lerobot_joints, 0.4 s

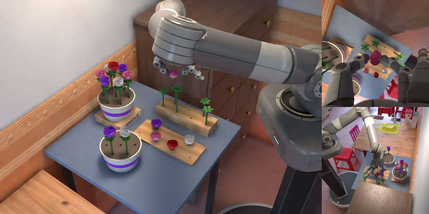R joints -6 69 -78 114 52 71 76, 352 -424 1020, -9 -18 -98, -95 30 3, 32, tips 0 -29 175, 30 118 163, 0 26 177, -30 114 166. Torso joints 891. Base. Camera 574 713 1827, -11 -75 -65, -99 15 0
{"j1.pos": -6.0, "j2.pos": 69.3, "j3.pos": -78.3, "j4.pos": 114.0, "j5.pos": 52.2, "j6.pos": 71.1, "j7.pos": 75.6, "grip.pos": 21, "thumb_x.pos": 0.0, "thumb_y.pos": -29.4, "thumb_z.pos": 175.4, "index_x.pos": 30.3, "index_y.pos": 117.7, "index_z.pos": 162.9, "middle_x.pos": 0.0, "middle_y.pos": 26.2, "middle_z.pos": 177.5, "ring_x.pos": -30.3, "ring_y.pos": 114.4, "ring_z.pos": 165.7, "t1.pos": 890.6, "forward.pos": 0.0, "left.pos": 0.0, "turn_left.pos": 0.0}

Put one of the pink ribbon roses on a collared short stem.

{"j1.pos": -1.4, "j2.pos": 71.5, "j3.pos": -75.2, "j4.pos": 112.1, "j5.pos": 55.8, "j6.pos": 68.7, "j7.pos": 73.6, "grip.pos": 11, "thumb_x.pos": 0.0, "thumb_y.pos": -27.0, "thumb_z.pos": 175.4, "index_x.pos": 30.3, "index_y.pos": 109.9, "index_z.pos": 168.5, "middle_x.pos": 0.0, "middle_y.pos": 23.8, "middle_z.pos": 177.4, "ring_x.pos": -30.3, "ring_y.pos": 112.0, "ring_z.pos": 167.3, "t1.pos": 890.7, "forward.pos": -0.1, "left.pos": 0.0, "turn_left.pos": 0.0}
